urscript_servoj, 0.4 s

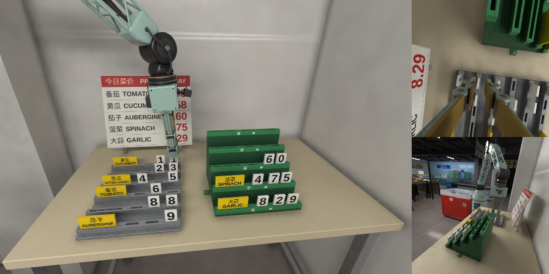R joints -32 38 94 -4 44 36, 748 436 107, 8 -1 -100, 0 -100 1, 22. Torso joints 24. Base. Camera 783 -219 456, 11 90 -41, 99 -12 1
servoj([-0.5670, 0.6693, 1.6352, -0.0784, 0.7740, 0.6218])
rq_move(223)
set_torso([0.024])
set_base([0.000, 0.000, 0.0000])

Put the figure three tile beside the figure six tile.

servoj([-0.5687, 0.7158, 1.6665, -0.0601, 0.7028, 0.6143])
